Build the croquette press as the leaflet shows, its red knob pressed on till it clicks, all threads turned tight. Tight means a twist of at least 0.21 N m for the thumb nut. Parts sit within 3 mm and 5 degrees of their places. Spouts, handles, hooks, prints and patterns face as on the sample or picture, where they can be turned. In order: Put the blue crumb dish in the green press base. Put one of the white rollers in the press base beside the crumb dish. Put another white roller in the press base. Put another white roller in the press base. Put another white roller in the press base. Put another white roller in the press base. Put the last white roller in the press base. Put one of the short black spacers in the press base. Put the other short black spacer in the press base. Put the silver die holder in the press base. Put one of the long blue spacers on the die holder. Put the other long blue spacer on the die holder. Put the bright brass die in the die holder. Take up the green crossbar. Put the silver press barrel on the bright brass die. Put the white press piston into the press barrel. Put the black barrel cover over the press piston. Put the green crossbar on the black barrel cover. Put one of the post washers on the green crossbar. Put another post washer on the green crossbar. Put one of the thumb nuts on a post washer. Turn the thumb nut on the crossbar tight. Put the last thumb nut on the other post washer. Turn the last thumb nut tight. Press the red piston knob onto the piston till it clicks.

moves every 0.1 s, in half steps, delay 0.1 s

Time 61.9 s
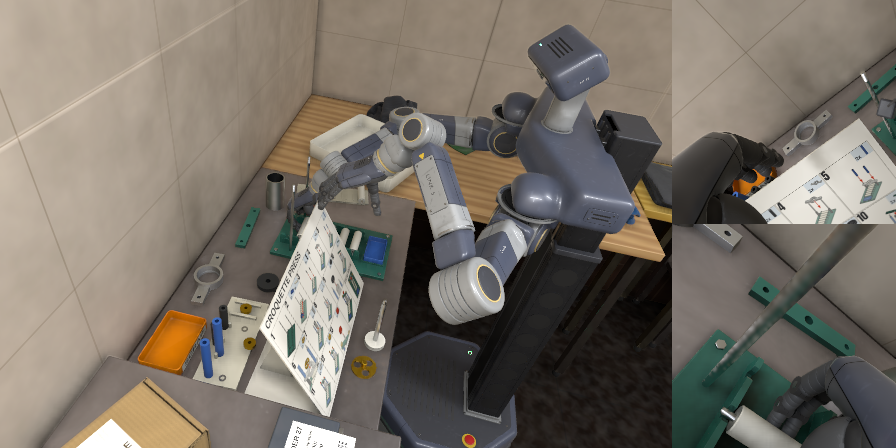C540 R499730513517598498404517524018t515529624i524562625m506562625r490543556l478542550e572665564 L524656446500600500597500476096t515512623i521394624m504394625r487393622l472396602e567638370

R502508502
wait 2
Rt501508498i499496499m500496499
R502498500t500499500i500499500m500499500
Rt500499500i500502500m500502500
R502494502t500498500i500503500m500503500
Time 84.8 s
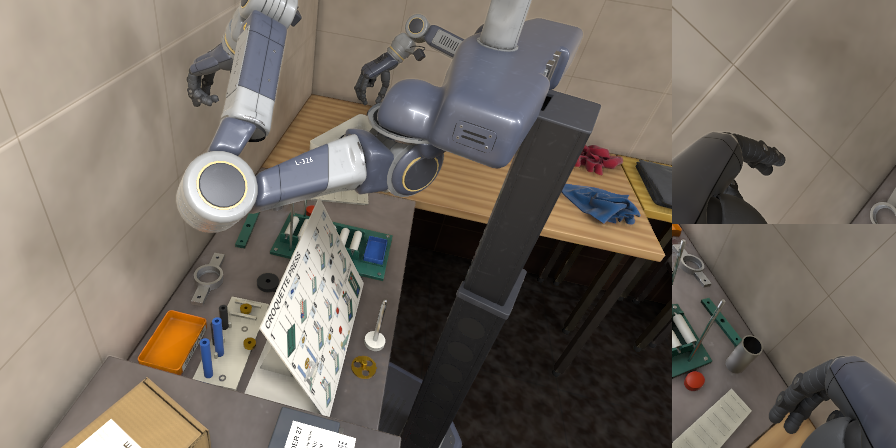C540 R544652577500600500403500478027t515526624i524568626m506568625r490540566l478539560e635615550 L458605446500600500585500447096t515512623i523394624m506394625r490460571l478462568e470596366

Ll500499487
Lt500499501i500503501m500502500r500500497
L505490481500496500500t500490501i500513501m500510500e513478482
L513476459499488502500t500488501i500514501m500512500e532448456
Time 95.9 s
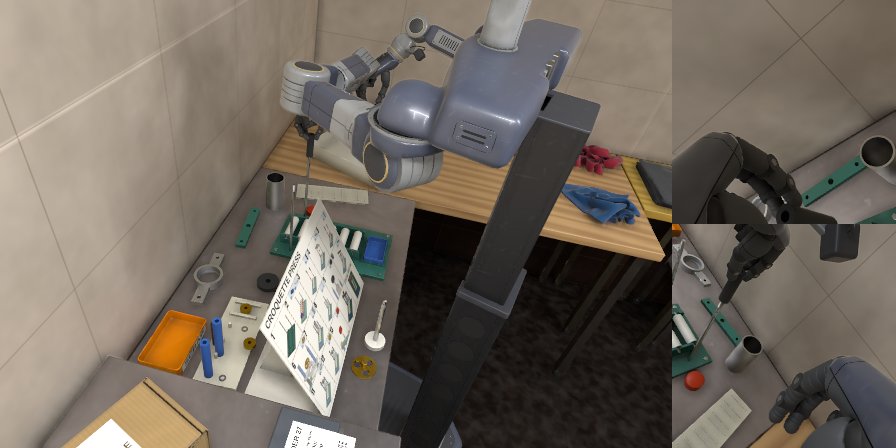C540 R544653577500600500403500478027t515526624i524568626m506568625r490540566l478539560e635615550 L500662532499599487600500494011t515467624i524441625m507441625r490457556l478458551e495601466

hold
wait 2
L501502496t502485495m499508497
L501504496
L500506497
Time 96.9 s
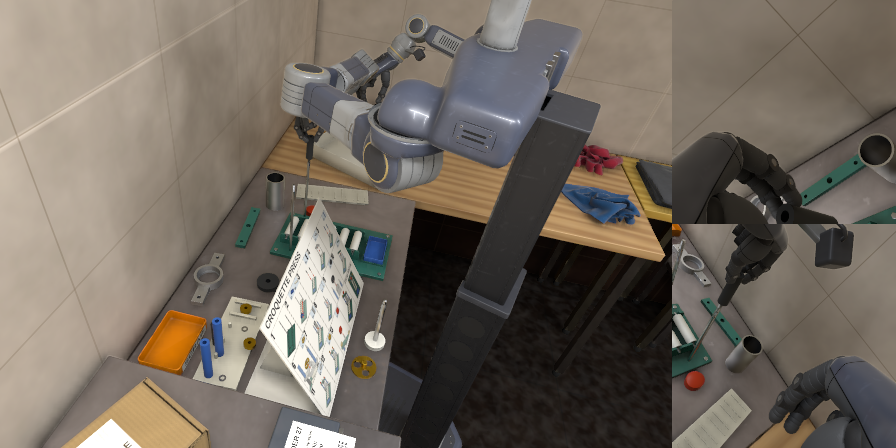C540 R544653577500600500403500478027t515526624i524568626m506568625r490540566l478539560e635615550 L500664532499599487600500494011t515467624i524441625m506442625r490457556l478458551e495602465

hold
hold
L504508498
L504518501e512504507
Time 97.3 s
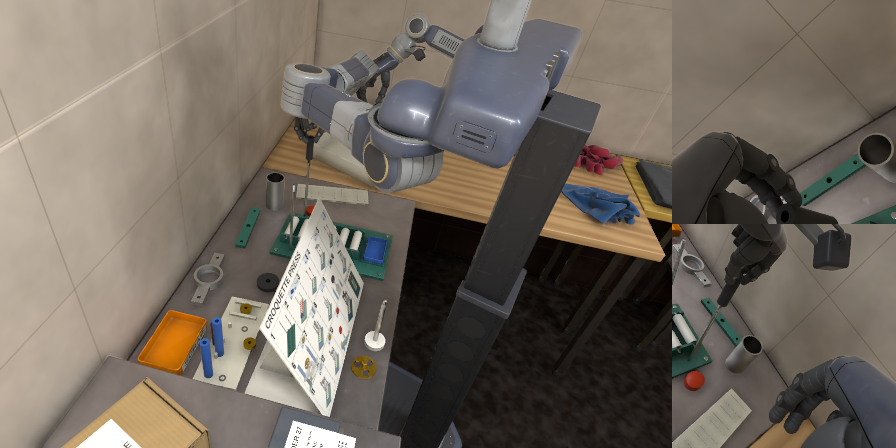C540 R544652577500600500403500478027t515526624i524568626m506568625r490540566l478539560e635615550 L500666532499599487600500494011t515467624i524441625m506442625r490457556l478458551e495603466

L503522500499500502500
L503522497
L501526496
L499530494
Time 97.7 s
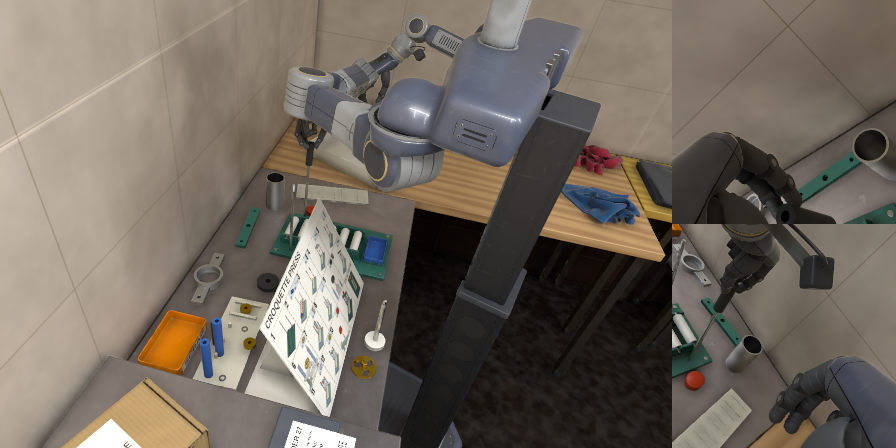C540 R544653577500600500403500478027t515526624i524568626m506568625r490540566l478539560e635615550 L500672532498599487600501494011t515467624i524441625m506442625r490457556l478458551e497605466

L498534493
L499536494504500498500
L499538494514500499500
L499538492527500499500
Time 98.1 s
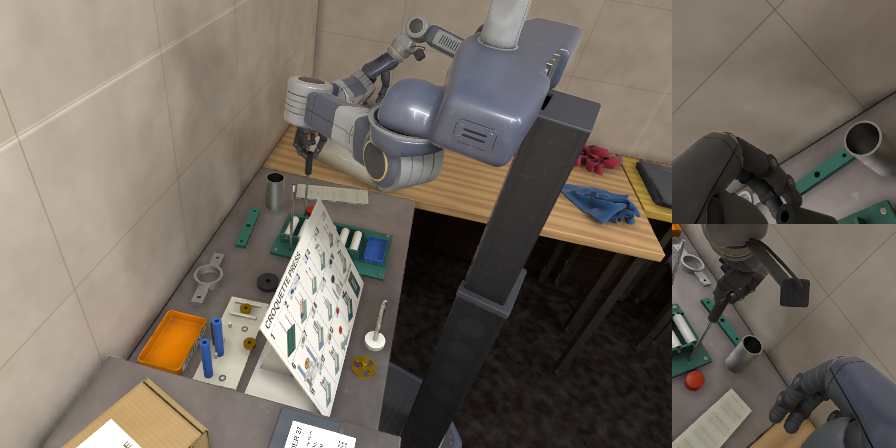C540 R544653577500600500403500478027t515526624i524568626m506568625r490540566l478539560e635615550 L500679532499600491600501494011t515467624i524441625m506442625r490457556l478458551e496610465

L499536489534500497500e460516469
L499534489537500497500
L501534490538500498500
L501536490538500498500
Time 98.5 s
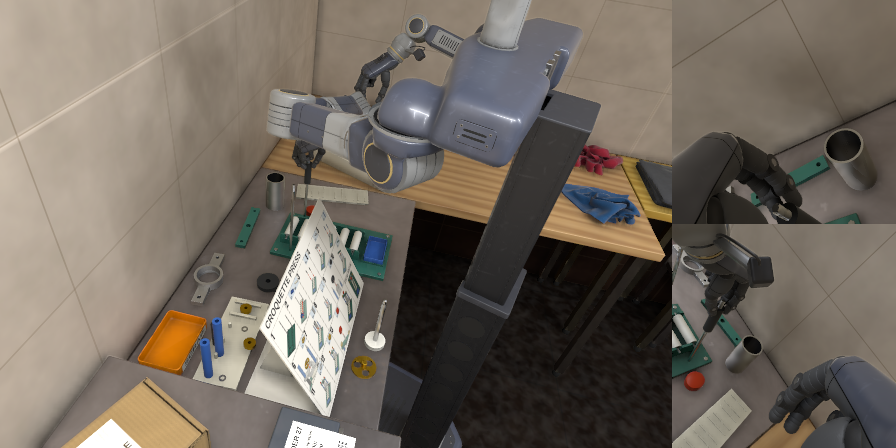C540 R544652577500600500403500477027t515526624i524568626m506568625r490540566l478539560e635615550 L500689531500598521600501494011t515467624i524441625m505441625r490457556l478458551e487614457

L499538492537500497500
L501542493534500497500e483532470
L502548494523500498500e499530486
L503554497511500499500e511532496
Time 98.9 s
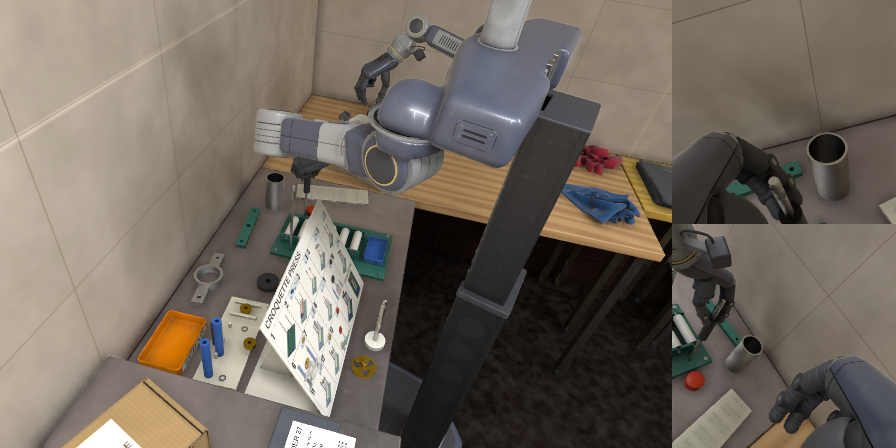C540 R544652577500600500403500478027t515526624i524568626m506568625r490540566l478539560e635615550 L500697531502592540600500494011t515467624i524440625m505441625r490457556l478458551e484621451

L501560498e517532501
L501562498e520532504
L501560498e522532502
L501558498e525532505
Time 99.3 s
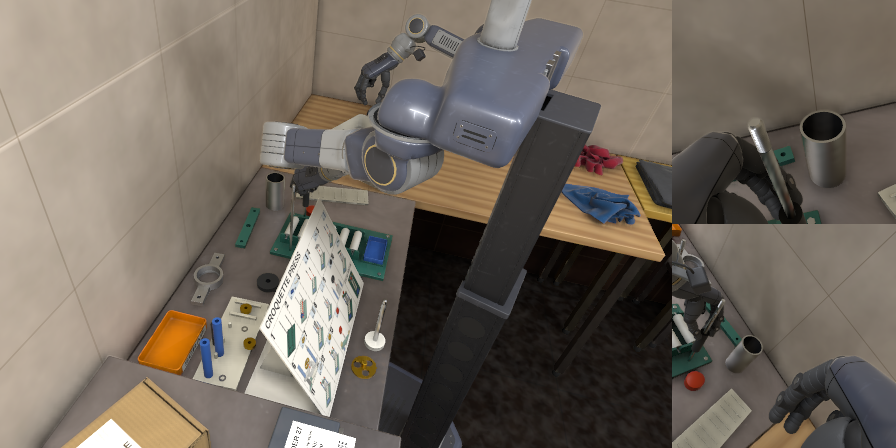C540 R544653577500600500403500478027t515526624i524568626m506568625r490540566l478539560e635615550 L500711531502591541600501494011t515467624i524440625m505441625r490457556l478458551e488628451

L503554497
L503548497
L501534498
L501518498
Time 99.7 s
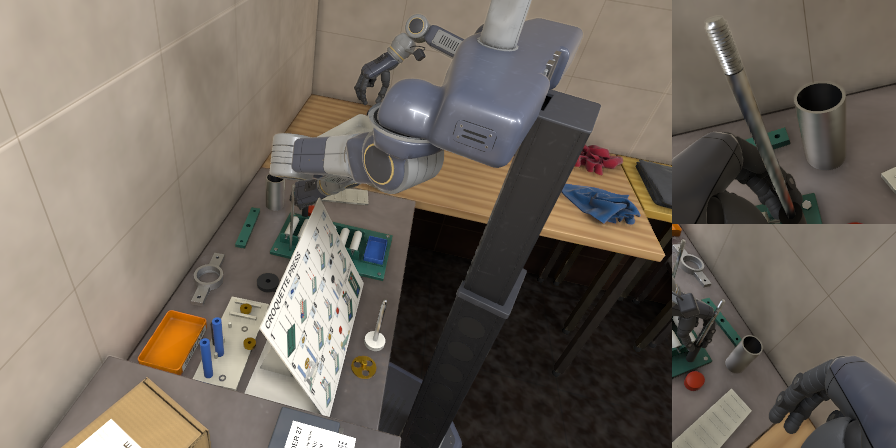C540 R544653577500600500403500478027t515526624i524568626m506568625r490540566l478539560e635615550 L500722531502591541600501494011t515467624i524440625m505441625r490457556l478458551e492634452

L501506498
hold
hold
Le503508497
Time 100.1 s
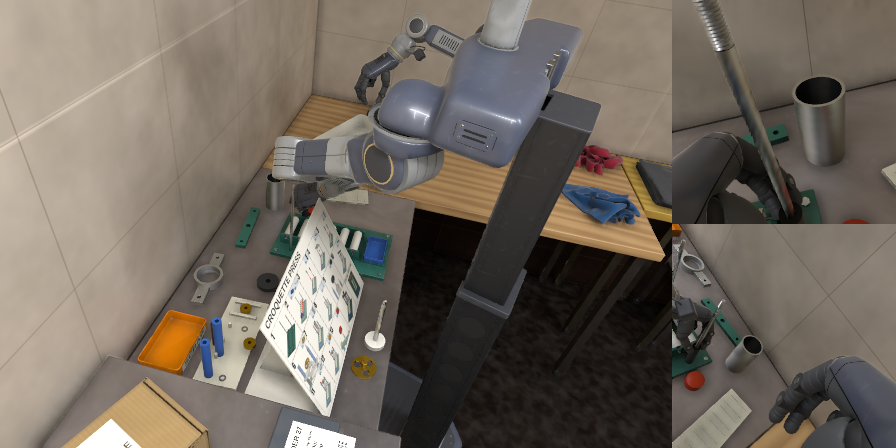C540 R544652577500600500403500478027t515526624i524568626m506568625r490540566l478539560e635615550 L500722531502591541600501494011t515467624i524440625m505441625r490457556l478458551e493634452

Le503526481
Le504540470
Le508546468
Le514546467
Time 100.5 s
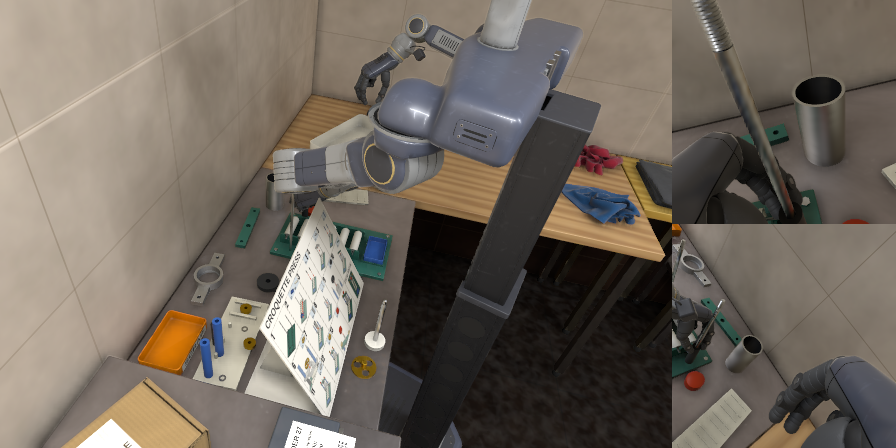C540 R544653577500600500403500478027t515526624i524568626m506568625r490540566l478539560e635615550 L500722531502591541600501494011t515467624i524440625m505441625r490457556l478458551e494642447

L501500498t502485495i498509497m501509496e518544469
Le522542471
Le523540472
Le526538475
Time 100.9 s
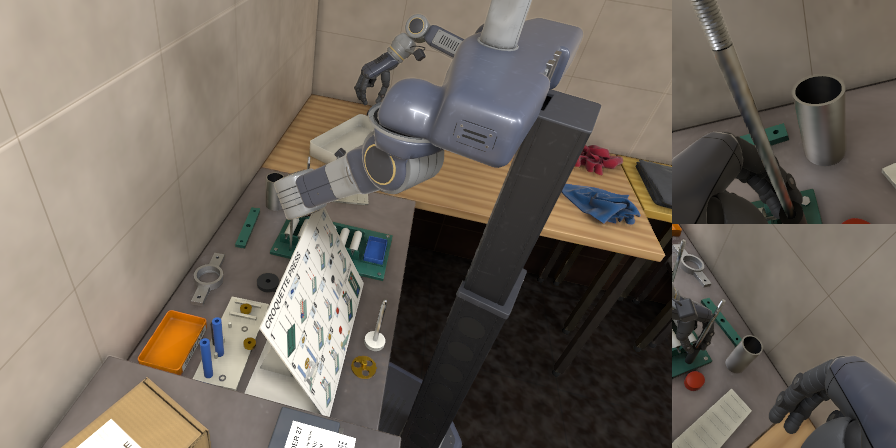C540 R544653577500600500403500478027t515526624i524568626m506568625r490540566l478539560e635615550 L500722531502591541600501494012t515467624i524440625m507440625r490457556l478458551e498651440

Le531536476
Lt502486496e532534477
Lt501493498i499505498m500504498e526522485
L501498498t500501500i500499500m499500500
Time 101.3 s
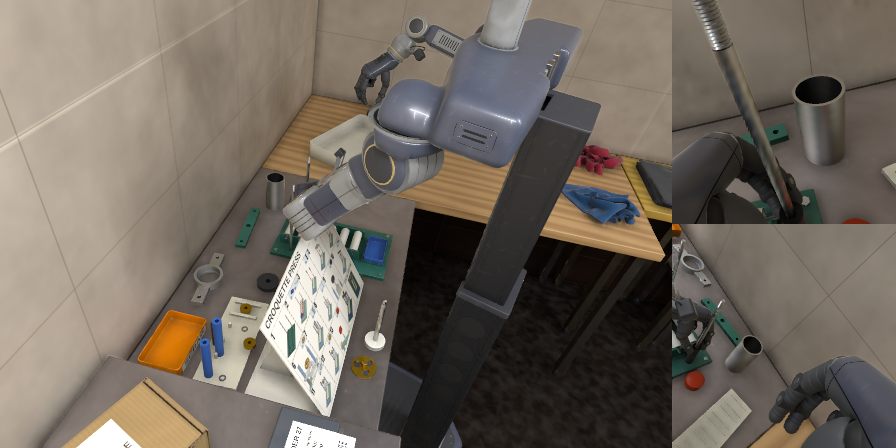C540 R544652577500600500403500478027t515526624i524568626m506568625r490540566l478539560e635615550 L500722531502591541600500494012t514467624i524440625m507440625r490457556l478458551e504657435

Lt500502500i500498500m500498500
Lt500503500i500497500m500497500
L500482497t500504500i500497500m501496500
L500456497t501508500i500492500m500490500r500501502l500501502
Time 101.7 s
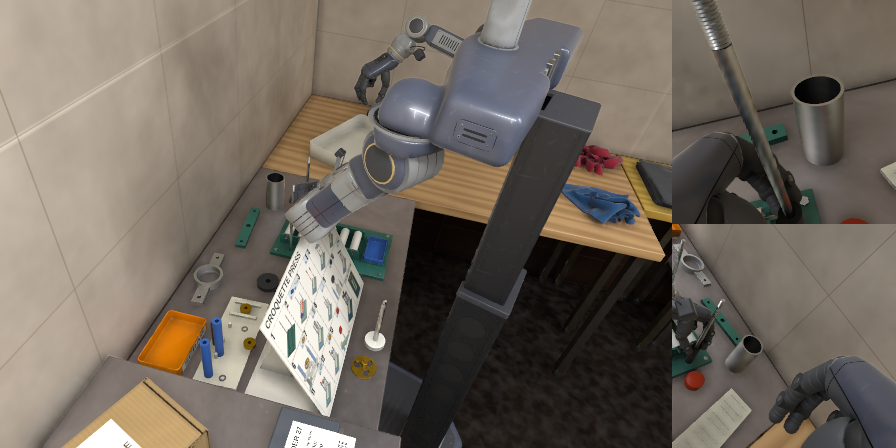C540 R544653577500600500403500478027t515526624i524568626m506568625r490540566l478539560e635615550 L500719531502591541600500494021t514471624i525435626m507436625r490457556l478458551e504657435

L496434486500506500500t501506500m500492500r500501504l501502503
L490422471499514502500i499496500r500503505l501502505
L485414459497522500500i499499500r500501506l500501503e461502444
L481406451497530500500e456498437
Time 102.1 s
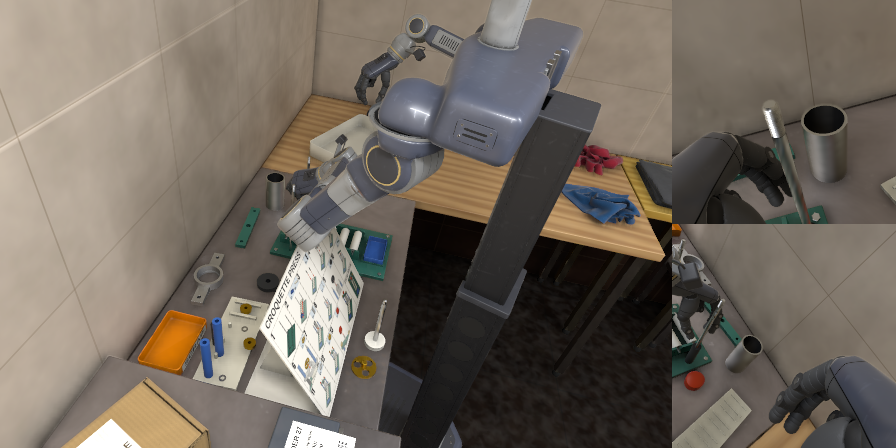C540 R544653577500600500403500478027t515526624i524568626m506568625r490540566l478539560e635615550 L498704526506591540599501484032t515476624i524430626m507429625r490460562l479461556e498658426

L480404446496534502500t500501501r500499503l500500502e459494434
L480404446494536501500r500500502e462486440
L480404446494536501500e460478445
L481406445496536502500r500500501l500500502e456472450
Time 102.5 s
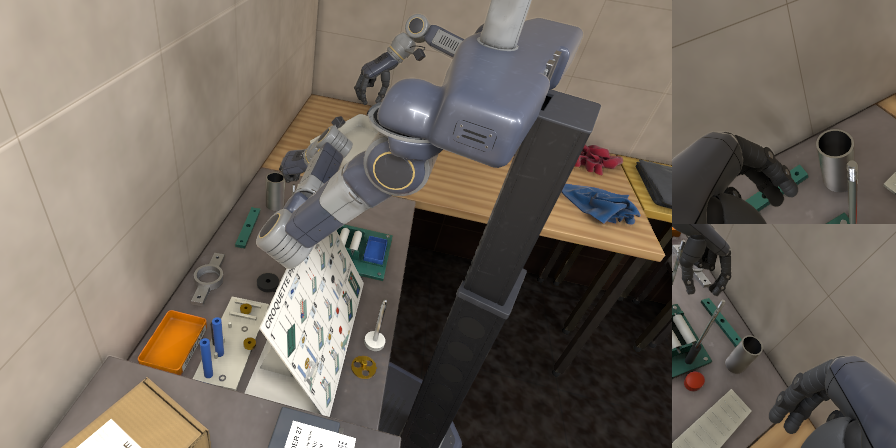C540 R544652577500600500403500477027t515526624i524568626m506568625r490540566l478539560e635615550 L494683514515593534591500459033t515477625i524430625m507429625r490460565l478461558e489656412

L478408442496536502500e456466450
L473410441496536502500e464470452
L469414437496534502500l501500501
L464420434496534502500
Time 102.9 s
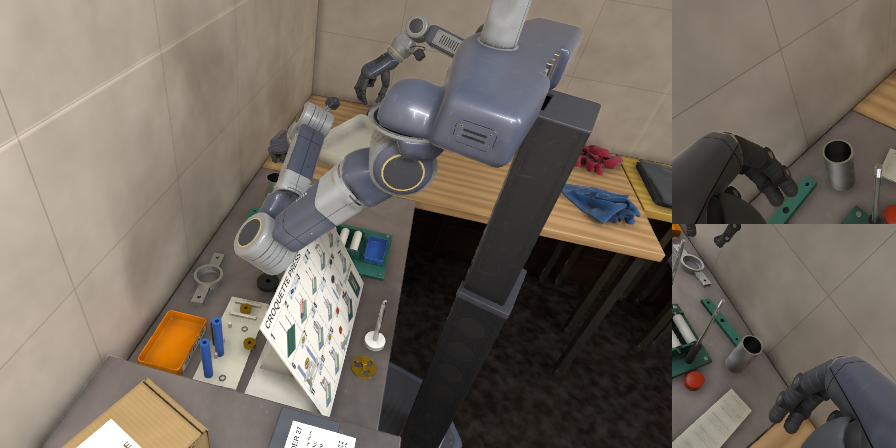C540 R544653577500600500403500478027t515526624i524568626m506568625r490540566l478539560e635615550 L488661500522594525575500434033t515477625i524430625m507429625r490459566l479461559e481649401

L451444431497536503500
L438478430497536503500
L432518435497536503500
L435554443497536503500
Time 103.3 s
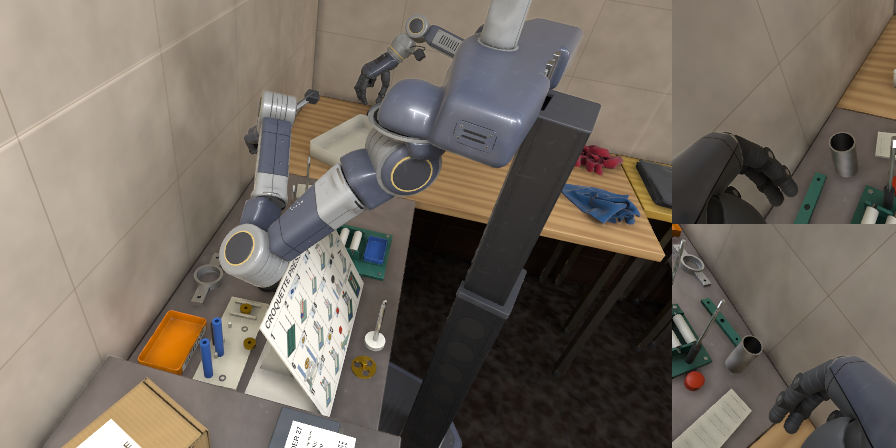C540 R544652577500600500403500478027t515526624i524568626m506568625r490540566l478539560e635615550 L476658487525595518557501418033t515477625i524430625m507429625r490459566l479461560e481645385

L443564440497534503500e528508445
L451552425497534503500e526502444
L458534407499536504500e526498447
L465520398499536504500e525494451
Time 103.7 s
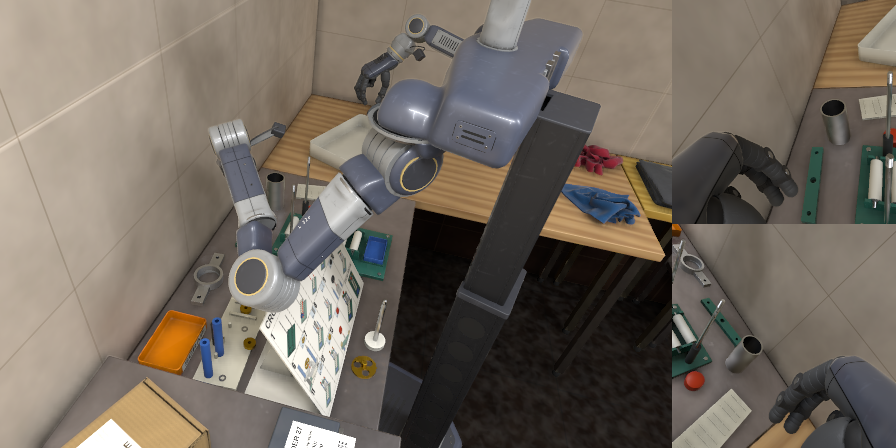C540 R544653577500600500403500478027t515526624i524568626m506568625r490540566l478539560e635615550 L464670470527596510533500406033t515477625i524430625m507429625r490459566l479461560e487646373

L472508393499536504500e520488454
L476498391498536506500e515482458
L478492393498536506500e511480462
L480490392499536504500e508476465
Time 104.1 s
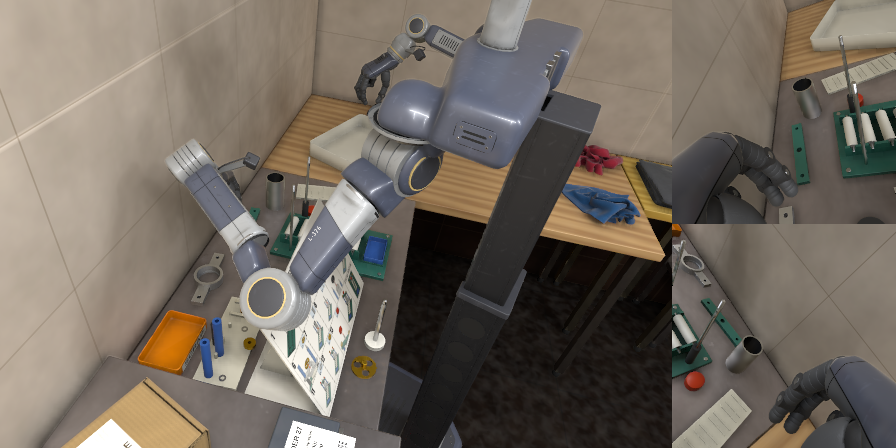C540 R544652577500600500403500478027t515526624i524568626m506568625r490540566l478539560e635615550 L458670444525597502504501400033t515477625i524430625m507429625r490459566l479461560e492643363

L483496392499536504500e507472464
L486510395499536504500e508472465
L489536404499536504500e509484476
L488562417499536504500e508496491
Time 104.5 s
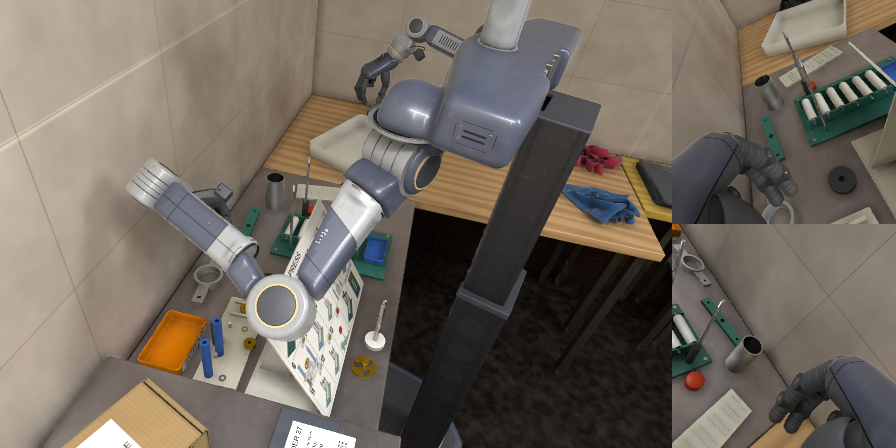C540 R544652577500600500403500478027t515526624i524568626m506568625r490540566l478539560e635615550 L455673424521598496480500402033t515477625i524430625m507429625r490459566l479461560e495639355

L490584437500536503500e502506504
L495598456502536504500e497512513
L499604470501536506500e492516522
L500604482501534506500e487516528
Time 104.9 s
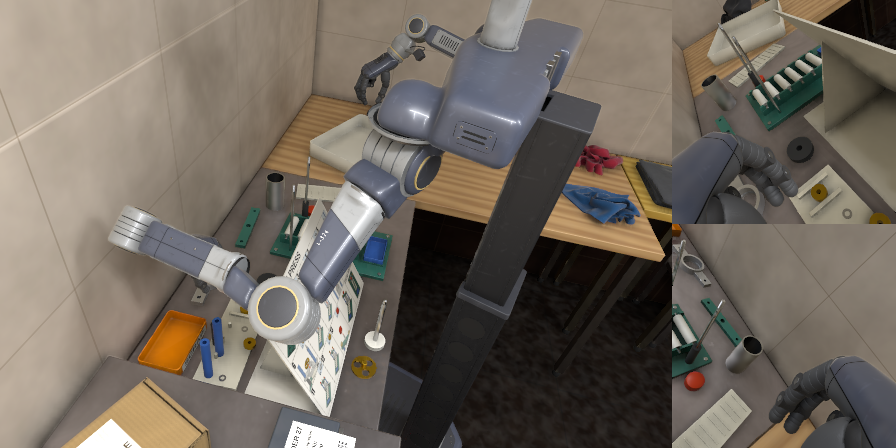C540 R544652577500600500403500478027t515526624i524568626m506568625r490540566l478539560e635615550 L453694413517598492455501411033t515477625i524430626m507429625r490459566l479461560e495641358

L502596488502526504500e486516530
L501582493500514503500
L501554496
hold
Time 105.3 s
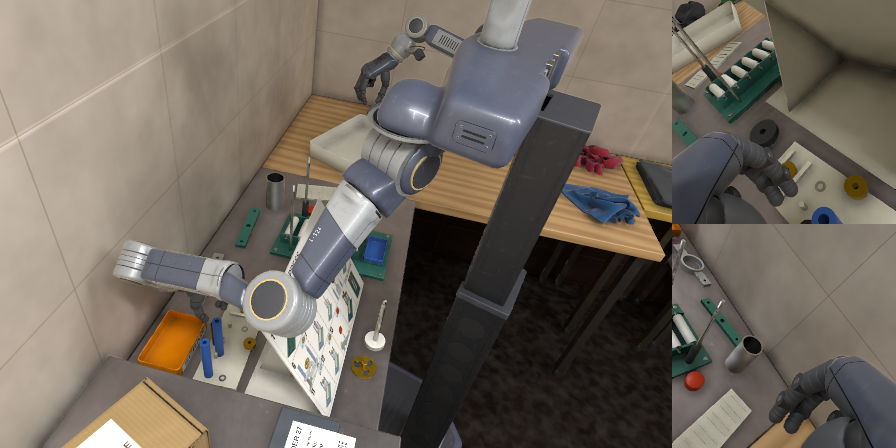C540 R544652577500600500403500478027t515526624i524568626m506568625r490540566l478539560e635615550 L453712411515598490444500417033t515477625i524430626m507429625r490459566l479461560e493645363

L501502498
L501498498
hold
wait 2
L500498500
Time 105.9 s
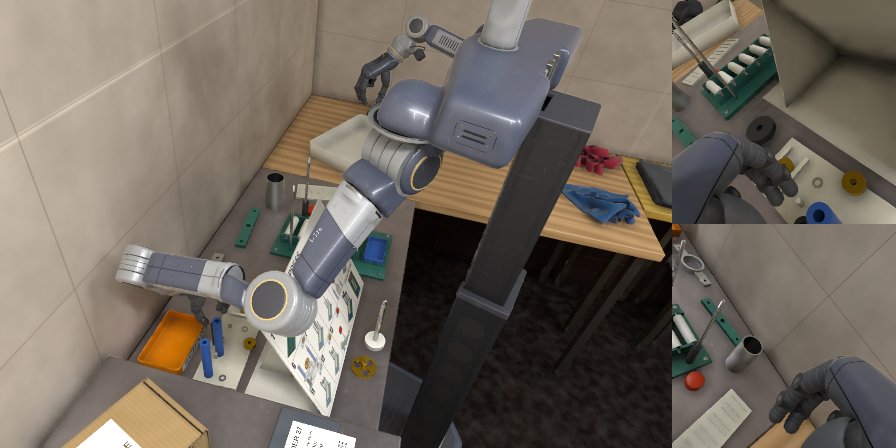C540 R544652577500600500403500478027t515526624i524568626m506568625r490540566l478539560e635615550 L453712411514598490444500417033t515477625i524430625m507429625r490459566l479461560e493645363

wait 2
L503502500
L502518501
L502534501
L502538501
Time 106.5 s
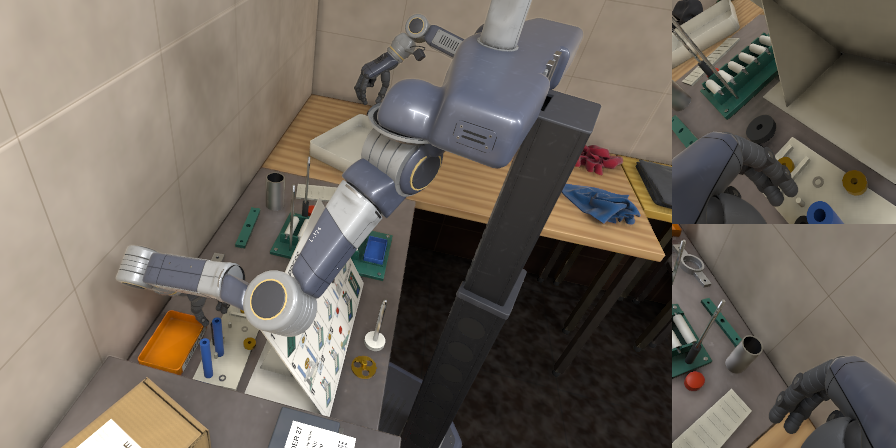C540 R544652577500600500403500478027t515526624i524568626m506568625r490540566l478539560e635615550 L453715412514598490444500417033t515477625i524430625m507429625r490459566l479461560e493646365

L501536498
L501528498
L501518498
hold
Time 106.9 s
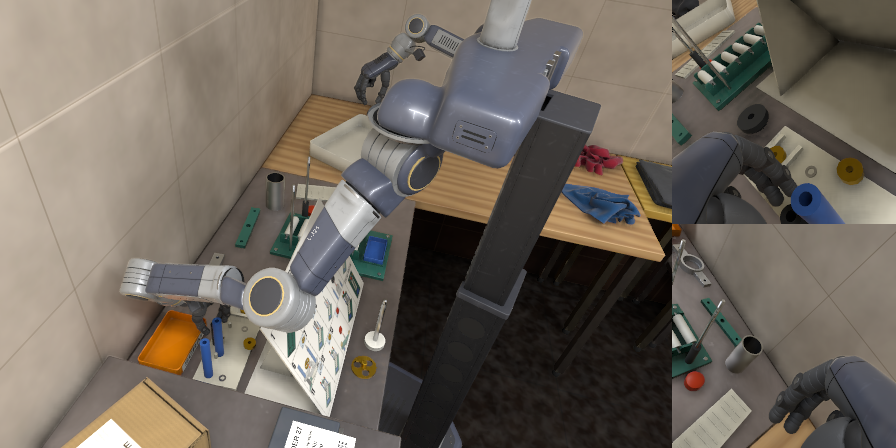C540 R544652577500600500403500478027t515526624i524568626m506568625r490540566l478539560e635615550 L453722412515598490444500417033t515477625i524430626m507429625r490459566l479461560e492648368

L503502500
hold
hold
L501498498t500494500i500505500m500504500
Lt500488500i500512500m500512500
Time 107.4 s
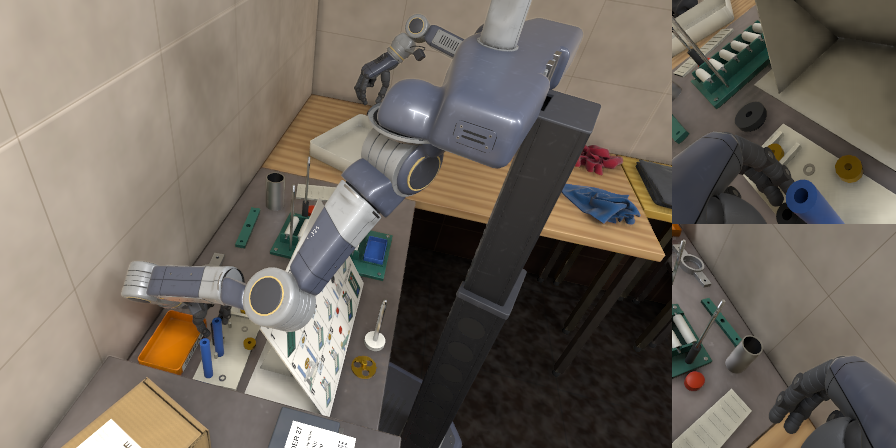C540 R544652577500600500403500478027t515526624i524568626m506568625r490540566l478539560e635615550 L453723412514598490444500417030t515476625i524431626m507430625r490459566l479461560e492648368

Lt500496500i500504500m500504500
Lt501492498i500504499m499504499l500500499
Lt501486496i499506498m499506498r500500497l500500497
Lt502481494i499510497m499509497
